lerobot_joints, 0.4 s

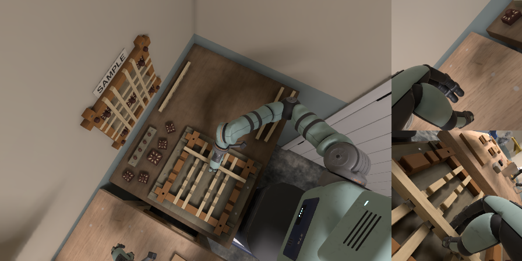R joints 43 44 -41 110 104 -86 -11, 407 -86 57, 3 -1 -100, -4 100 -1, 11, tips 13 28 105, 17 52 105, 4 51 106. L joints 36 65 -24 100 75 -80 55, 546 359 110, 0 0 -100, -100 0 0, 25, tips 12 -20 104, 18 -58 105, 4 -58 105. Torso joints 269. Base. Camera 410 89 1091, 13 -25 -96, -88 -48 0
{"right_j1.pos": 43.3, "right_j2.pos": 43.7, "right_j3.pos": -41.0, "right_j4.pos": 110.0, "right_j5.pos": 103.6, "right_j6.pos": -86.1, "right_j7.pos": -11.0, "right_grip.pos": 14, "right_thumb_x.pos": 12.6, "right_thumb_y.pos": 27.8, "right_thumb_z.pos": 104.7, "right_index_x.pos": 17.4, "right_index_y.pos": 52.0, "right_index_z.pos": 104.9, "right_middle_x.pos": 3.8, "right_middle_y.pos": 51.2, "right_middle_z.pos": 105.7, "left_j1.pos": 36.2, "left_j2.pos": 65.1, "left_j3.pos": -24.4, "left_j4.pos": 100.3, "left_j5.pos": 75.2, "left_j6.pos": -79.9, "left_j7.pos": 55.4, "left_grip.pos": 31, "left_thumb_x.pos": 12.4, "left_thumb_y.pos": -20.5, "left_thumb_z.pos": 104.4, "left_index_x.pos": 18.0, "left_index_y.pos": -58.0, "left_index_z.pos": 105.0, "left_middle_x.pos": 3.5, "left_middle_y.pos": -58.0, "left_middle_z.pos": 104.9, "t1.pos": 269.5, "forward.pos": 0.0, "left.pos": 0.0, "turn_left.pos": 0.0}

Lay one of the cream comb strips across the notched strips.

{"right_j1.pos": 41.7, "right_j2.pos": 42.8, "right_j3.pos": -41.3, "right_j4.pos": 108.8, "right_j5.pos": 102.3, "right_j6.pos": -85.2, "right_j7.pos": -14.1, "right_grip.pos": 0, "right_thumb_x.pos": 12.5, "right_thumb_y.pos": 31.0, "right_thumb_z.pos": 104.0, "right_index_x.pos": 17.4, "right_index_y.pos": 50.7, "right_index_z.pos": 104.5, "right_middle_x.pos": 3.8, "right_middle_y.pos": 49.3, "right_middle_z.pos": 105.0, "left_j1.pos": 36.2, "left_j2.pos": 65.1, "left_j3.pos": -24.4, "left_j4.pos": 100.3, "left_j5.pos": 75.2, "left_j6.pos": -79.9, "left_j7.pos": 55.4, "left_grip.pos": 31, "left_thumb_x.pos": 12.2, "left_thumb_y.pos": -20.1, "left_thumb_z.pos": 103.9, "left_index_x.pos": 17.4, "left_index_y.pos": -57.6, "left_index_z.pos": 105.0, "left_middle_x.pos": 3.6, "left_middle_y.pos": -58.2, "left_middle_z.pos": 105.0, "t1.pos": 269.5, "forward.pos": 0.0, "left.pos": 0.0, "turn_left.pos": 0.0}
